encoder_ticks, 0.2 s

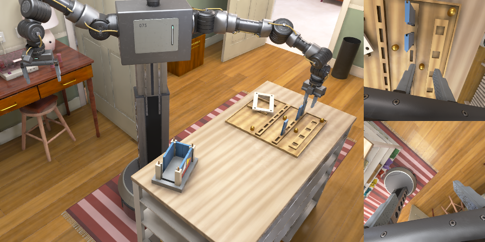R joints -2 127 2 123 -68 31 130, 344 -506 446, 0 0 -100, 0 -100 0, 110. L joints 87 74 -121 43 -65 24 4, 344 794 169, 0 -1 -100, 87 50 0, 35. Torso joints 913. Base. Camera 1608 -226 1141, -77 19 -61, 22 98 3
2028,3495,2076,3444,1277,2397,3531,110,3038,2894,669,2543,1313,2322,2098,35,913,0,0,2048

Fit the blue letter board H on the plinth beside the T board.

2030,3495,2074,3445,1276,2397,3530,110,3001,2855,639,2436,1329,2396,2062,35,913,0,0,2048
